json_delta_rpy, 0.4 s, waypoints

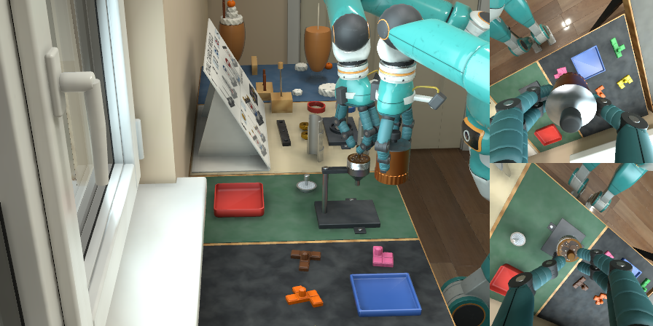R 403 10 178, -10 4 -99, -63 77 9, 17, tips 0 -17 145, 12 16 146, -12 16 146. L 380 218 252, 0 0 -100, 49 87 0, 48, tips 0 33 145, 12 -34 147, -12 -31 146. Base. Camera 651 1365 836, -1 -89 -46, -100 2 -2

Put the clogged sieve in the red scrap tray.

{"right": {"position": {"x": 0.0, "y": 0.0, "z": -10.0}, "rotation": {"roll": 0.2, "pitch": 0.2, "yaw": -0.4}, "grip": 0.04, "thumb": {"thumb_x": 0.0, "thumb_y": 6.0, "thumb_z": 0.0}, "index": {"index_x": 0.0, "index_y": -6.2, "index_z": 0.0}, "middle": {"middle_x": 0.0, "middle_y": -6.2, "middle_z": 0.0}}, "left": {"position": {"x": 0.4, "y": 0.0, "z": 1.5}, "grip": 0.27, "thumb": {"thumb_x": 0.0, "thumb_y": -26.6, "thumb_z": -8.5}, "index": {"index_x": 0.0, "index_y": 23.9, "index_z": -6.2}, "middle": {"middle_x": 0.0, "middle_y": 20.2, "middle_z": -5.3}}, "base": {"forward": -0.2, "left": -0.3, "turn_left": 0.0}}
